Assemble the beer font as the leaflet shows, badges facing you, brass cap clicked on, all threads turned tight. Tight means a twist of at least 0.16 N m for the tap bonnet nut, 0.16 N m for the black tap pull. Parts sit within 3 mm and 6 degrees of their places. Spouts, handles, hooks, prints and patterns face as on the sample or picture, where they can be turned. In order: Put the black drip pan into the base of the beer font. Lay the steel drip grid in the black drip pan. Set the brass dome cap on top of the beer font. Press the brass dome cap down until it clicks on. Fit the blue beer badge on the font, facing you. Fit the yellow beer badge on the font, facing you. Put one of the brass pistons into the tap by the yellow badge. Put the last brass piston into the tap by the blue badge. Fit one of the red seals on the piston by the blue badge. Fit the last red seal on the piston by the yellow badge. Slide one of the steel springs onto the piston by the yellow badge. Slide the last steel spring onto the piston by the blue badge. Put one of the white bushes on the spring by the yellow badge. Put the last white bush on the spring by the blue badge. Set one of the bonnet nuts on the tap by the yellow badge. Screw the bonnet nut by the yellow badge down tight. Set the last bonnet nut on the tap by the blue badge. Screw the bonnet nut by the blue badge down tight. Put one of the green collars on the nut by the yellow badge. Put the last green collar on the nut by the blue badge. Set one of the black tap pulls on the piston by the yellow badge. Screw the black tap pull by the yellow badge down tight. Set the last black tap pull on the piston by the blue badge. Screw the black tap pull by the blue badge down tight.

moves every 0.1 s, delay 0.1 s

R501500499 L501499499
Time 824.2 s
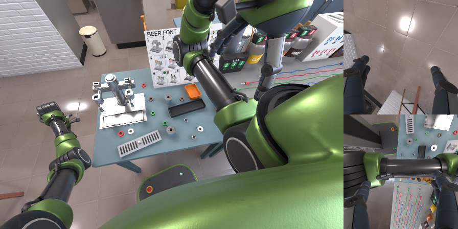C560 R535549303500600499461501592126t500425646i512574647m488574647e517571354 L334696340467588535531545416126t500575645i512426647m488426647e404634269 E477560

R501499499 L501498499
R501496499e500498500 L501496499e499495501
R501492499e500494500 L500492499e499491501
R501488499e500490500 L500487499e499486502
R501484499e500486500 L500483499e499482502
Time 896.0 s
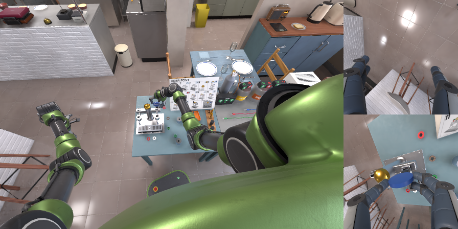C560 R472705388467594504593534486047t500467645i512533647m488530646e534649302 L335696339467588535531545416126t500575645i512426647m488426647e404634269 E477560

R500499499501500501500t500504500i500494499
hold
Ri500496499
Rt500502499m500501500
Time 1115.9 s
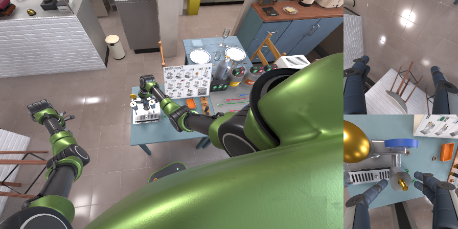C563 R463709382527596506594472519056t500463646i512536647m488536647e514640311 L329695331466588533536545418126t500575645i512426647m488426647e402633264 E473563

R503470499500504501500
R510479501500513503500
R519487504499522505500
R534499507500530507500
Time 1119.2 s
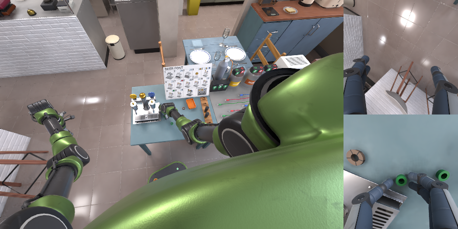C563 R486757374504600497566495425030t500476645i512523647m488523647e528650300 L329695331466588533536545418126t500575645i512426647m488426647e402633265 E473563

Rt500505500i500495500
Rt500506500i500495500m500494500
Rt500506500i500495500m500494500
Rt500506500i500495500m500494500
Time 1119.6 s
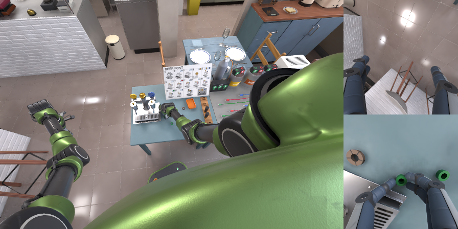C563 R487757374504600497566495425017t500482646i512517647m488516647e528650299 L329695331466588533536545418126t500575645i512426647m488426647e402633264 E473563

Rt500501500i500499500m500499500
Rt500504498i500497499m500497498
Rt500508497i500495498m500494497
Rt500510496i500493497m500492497
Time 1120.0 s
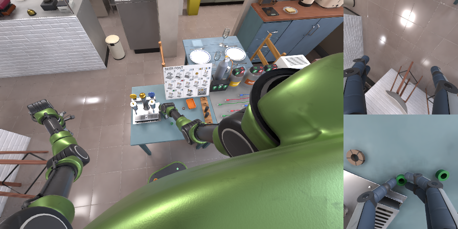C563 R487757374504600497566495425015t500484646i512516647m488515647e528650299 L329695331466588533536545418126t500575645i512426647m488426647e402633264 E473563

hold
hold
Rm500492497
hold
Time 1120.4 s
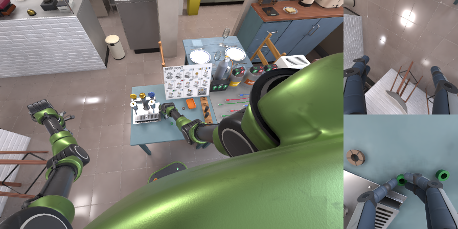C563 R487757374504600497566495425013t500484645i512515646m488515647e528650299 L329695331466588533536545418126t500575645i512426647m488426647e402633265 E473563

hold
R501494499
R500488498500499500500
R498480492500496500500
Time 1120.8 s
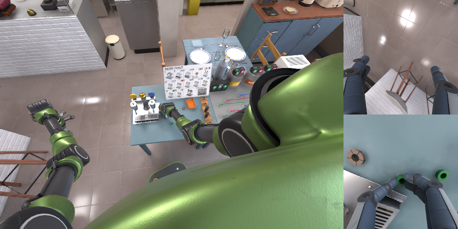C563 R487755373503600497566495425010t500486644i512513645m488514646e529651298 L329695331466588533536545418126t500575645i512426647m488426647e402633264 E473563

R494473485500493500500
R487461480500491500500
R479451477500491500500
R472444479500492500500
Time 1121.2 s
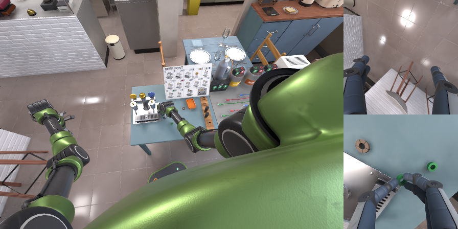C563 R482743368504600497573495432010t500487644i512514646m488514646e533654288 L329695331466588533536545418126t500575645i512426647m488426647e402633264 E473563

R467443482500492500500
R463444488500493500500
R460447493499493500500
R456449499499493500500
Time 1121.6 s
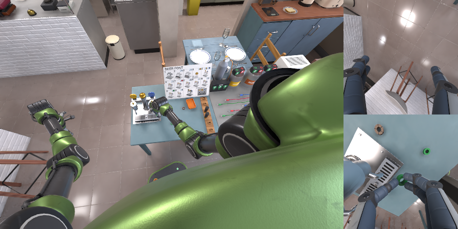C563 R470724364504600498579495438010t500487644i512514646m488514646e532655285 L329695331466588533536545418126t500575645i512426647m488426647e402633265 E473563

R453452503499493500500
R450455508500493500500
R448459512500493500500
R446465517500493500500
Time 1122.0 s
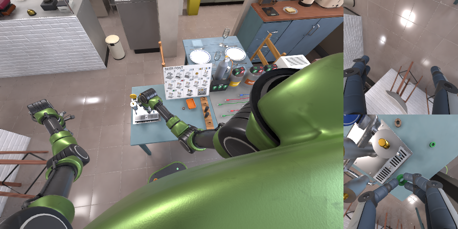C563 R452708366505600498584495445010t500487644i512514646m488514646e522651293 L329695331466588533536545418126t500575645i512426647m488426647e402633265 E473563

R444471522500493501500
R446479525500492501500
R451487526500491501500
R465495521500491500500
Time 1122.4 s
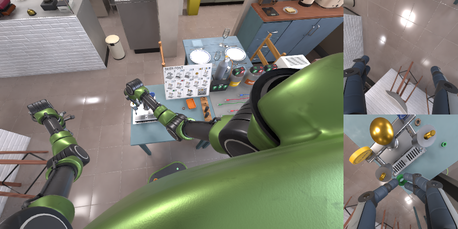C563 R431700376505600498589494455010t500487644i512514646m488514646e507640306 L329695331466588533536545418126t500575645i512426647m488426647e402633264 E473563

R479500514500493500500
R492502506501495501500
hold
hold
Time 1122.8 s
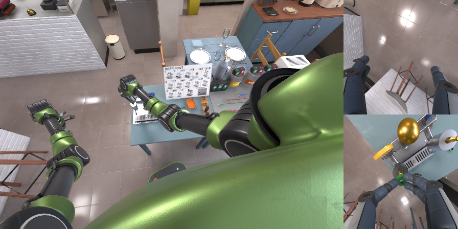C563 R428701378505600499592495460010t500487644i512514646m488514646e502635310 L329695331466588533536545418126t500575645i512426647m488426647e403633264 E473563

hold
R501499500
hold
hold
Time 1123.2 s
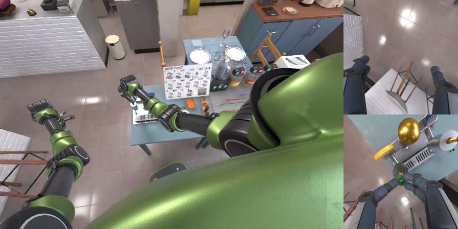C563 R427701378505600499592495460010t500487644i512514646m488514646e502634311 L329695331466588533536545418126t500575645i512426647m488426647e402633264 E473563

hold
hold
R503499499
hold
hold
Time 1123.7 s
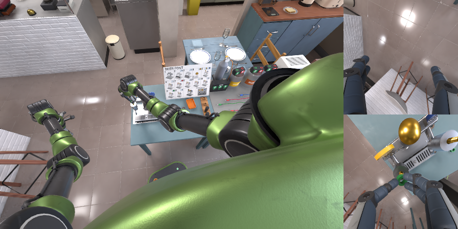C563 R428701378505600499592495460010t500487644i512514646m488514646e502635311 L329695331466588533536545418126t500575645i512426647m488426647e402633264 E473563

hold
R502501500499501500500
R502502500
R502504500
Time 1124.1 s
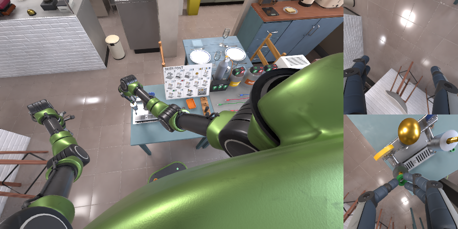C563 R428702379505600498591495460010t500487644i512514646m488514646e502634311 L329695331466588533536545418126t500575645i512426647m488426647e402633264 E473563

R502507499
R502513499
R502517499
R502517499
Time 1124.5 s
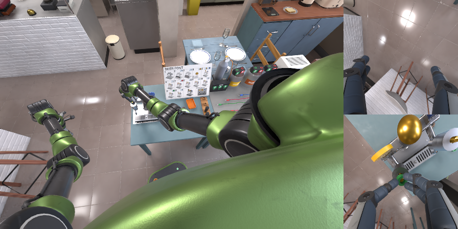C563 R428706379505600498591495460010t500487644i512514646m488514646e501634312 L329695331466588533536545418126t500575645i512426647m488426647e402633264 E473563

R502513499
hold
hold
hold
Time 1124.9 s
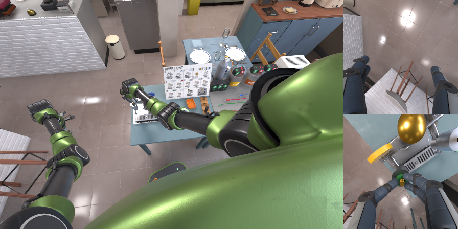C563 R427708379505600498591495459010t500486644i512513645m488514646e500633313 L329695331466588533536545418126t500575645i512426647m488426647e402633265 E473563

Rt500505498i500497499m500495499
R502502499t500502500i500499500m500498500
Rt500499500i500501500m500501500
Rt500498500i500502500m500502500
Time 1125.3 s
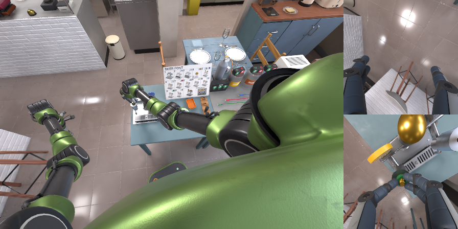C563 R427708379505600498591495459012t500485645i512514645m488514646e500633313 L329695331466588533536545418126t500575645i512426647m488426647e402633265 E473563

Rt500497499i500504500m500504500
Rt500496499i500505500m500505500
Rt500493501i500508501m500507501
hold
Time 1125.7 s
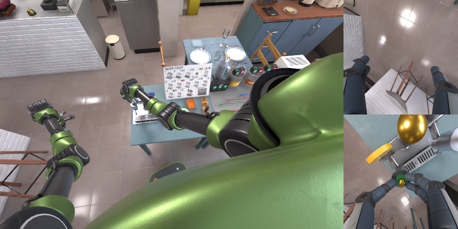C563 R428709379505600498591495459021t500481644i512519646m488519646e501633312 L329695331466588533536545418126t500575645i512426647m488426647e402633264 E473563

R502497499t500494501i500506501m500505500
R502491499m500503500
R502484499
R503479499500502500500
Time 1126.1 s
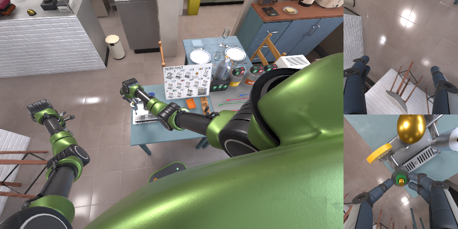C563 R428707379505600498591495460032t500475645i512524646m488524646e501634312 L329695331466588533536545418126t500575645i512426647m488426647e402633264 E473563

R507478497500504500500
R519482493500507500500
R533490488500510500500
R547504484499510500500
